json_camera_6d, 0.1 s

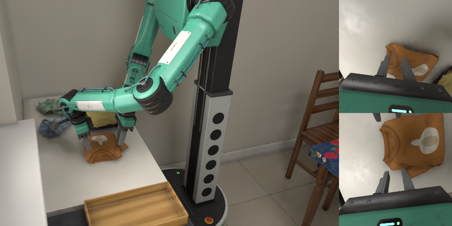R -206 110 1363, -26 87 41, -38 -49 78, 30. L -330 128 1322, 14 83 55, -38 -46 80, 31. Base. Camera 1633, 7 -87 -49
{"right": {"position": [-0.206, 0.110, 1.363], "rotation": [-0.886, -0.046, -0.462, -0.384, -0.486, 0.785], "gripper": 0.030}, "left": {"position": [-0.330, 0.128, 1.322], "rotation": [-0.914, 0.320, -0.248, -0.380, -0.464, 0.800], "gripper": 0.031}, "base": [0.000, 0.000, 0.000]}

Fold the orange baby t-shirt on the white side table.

{"right": {"position": [-0.207, 0.139, 1.369], "rotation": [-0.886, -0.048, -0.461, -0.384, -0.481, 0.788], "gripper": 0.028}, "left": {"position": [-0.331, 0.157, 1.330], "rotation": [-0.914, 0.318, -0.250, -0.380, -0.460, 0.803], "gripper": 0.028}, "base": [0.000, 0.000, 0.000]}
